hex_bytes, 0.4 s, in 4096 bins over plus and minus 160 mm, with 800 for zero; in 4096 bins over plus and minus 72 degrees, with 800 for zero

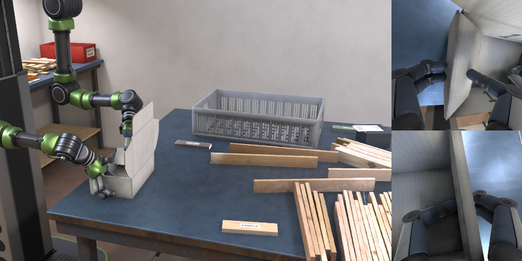R -290 713 1304, 53 81 -25, -29 -11 -95, 3, tips 0 -5 123, 12 15 128, -12 15 127. L -248 667 1522, 13 96 -25, -17 -22 -96, 32, tips 0 25 128, 12 -24 130, -12 -24 129. Base. Camera 717, 0 34 94, 100 1 0

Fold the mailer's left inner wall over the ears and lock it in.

800800800800800800FEE8008008008008008008008008007E47CC95290D900867C8F8007F17FE80080F801800811803800800800
